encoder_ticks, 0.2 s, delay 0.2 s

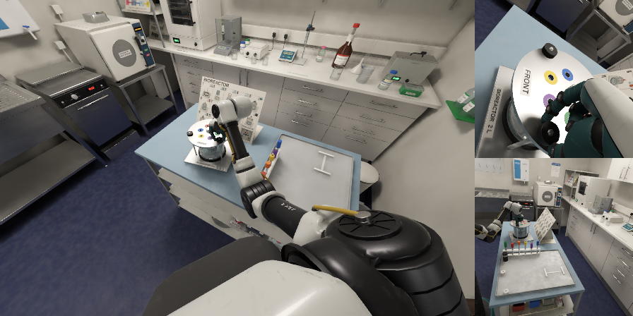R joints 36 1 91 17 -93 -21, 588 -187 182, 0 0 -100, 89 46 0, 7, tips 2 31 124, 26 61 125, 6 45 70, -10 42 62, -22 41 56. Torso joints 449. Base. Head -25 50. Camera 62 -36 688, 58 -27 -77, -42 -91 0
2462,2058,3082,2240,988,1804,7,2,31,124,26,61,125,6,45,70,-10,42,62,-22,41,56,449,0,0,2048,1763,2616

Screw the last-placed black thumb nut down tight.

2461,2058,3083,2239,988,1804,0,16,38,121,18,55,122,6,45,69,-10,42,62,-21,41,55,449,0,0,2048,1765,2616
